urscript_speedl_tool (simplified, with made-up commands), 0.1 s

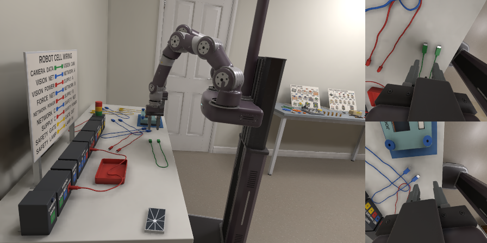R -110 379 1426, 0 100 0, 97 0 24, 36. L -113 425 1216, 1 100 -2, 97 -1 25, 35. Base. Camera 1322, 3 29 96, 99 -12 0

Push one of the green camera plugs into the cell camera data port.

right: speedl(in_tool([-0.003, 0.004, 0.002, 0.00, 0.00, 0.00]), a=5)
right: rq_move(157)
left: speedl(in_tool([0.018, -0.007, 0.109, 0.00, 0.00, 0.00]), a=5)
left: rq_move(159)
set_base([0.000, 0.000, 0.00])
